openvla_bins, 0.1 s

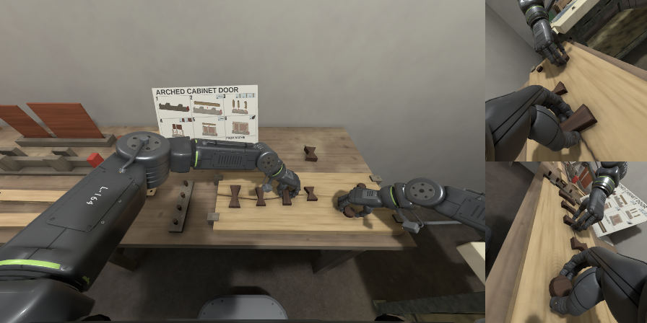R 351 163 573, 1 65 76, -86 -38 34, 33, tips 13 15 104, 20 60 105, 5 60 105, -9 35 48, -18 35 43. L 156 116 616, 0 69 72, -100 1 -1, 21, tips 13 -20 105, 20 -54 106, 5 -55 105, -8 -36 47, -18 -35 43. Base. Head 0 48. Camera 583, 0 -67 -74

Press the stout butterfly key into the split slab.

128 126 126 128 128 128 119 128 127 128 128 128 128 128 128 128 128 128 128 128 128 128 128 126 126 128 128 128 82 128 130 128 128 128 128 128 128 128 128 128 128 128 128 128 128 128 128 128 128
